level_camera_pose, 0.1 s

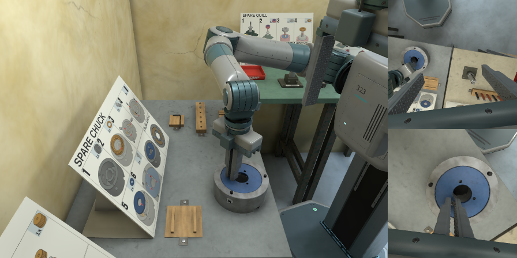R 108 569 551, 0 100 0, 66 0 -75, 8. L 222 234 340, 0 100 0, 32 0 -95, 128. Base. Camera 648, 0 59 80, 100 0 0
R527642388500600500566500425008 L556558335500600500532500405128 B500500500

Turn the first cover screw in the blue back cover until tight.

R527642388500600500506500400000 L555558335500600500532500405128
